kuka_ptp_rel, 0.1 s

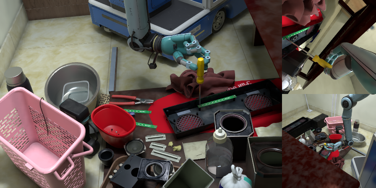R joints -45 91 30 71 -59 -97 -102, 500 525 224, 41 91 2, -91 41 -1, 17, tips 17 39 147, 29 74 149, 8 74 149, -12 51 66, -26 49 61. Camera 1322 1165 1002, -50 -58 -65, -70 71 -10

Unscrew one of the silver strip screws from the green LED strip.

PTP_REL {A1 1.27, A2 0.64, A3 -1.38, A4 -1.93, A5 -6.30, A6 1.18, A7 2.30}
GRIP(2.2)
